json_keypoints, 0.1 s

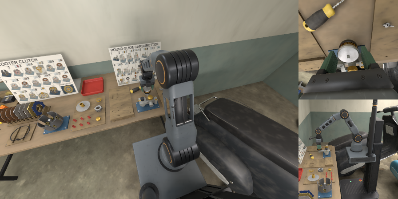R 508 11 96, 0 0 -100, -2 -100 0, 65. Base. Head -17 54. Camera 10 145 650, 57 -17 -80, -29 -96 0
{"arm": {"points": [508.0, 10.1, 216.3, 509.3, 53.2, 96.5, 507.4, -32.0, 96.2]}, "base": [0.0, 0.0, 0.000], "head": [-0.295, 0.935]}

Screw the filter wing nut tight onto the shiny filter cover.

{"arm": {"points": [508.1, 10.3, 219.3, 509.3, 55.8, 99.4, 507.3, -34.4, 99.1]}}
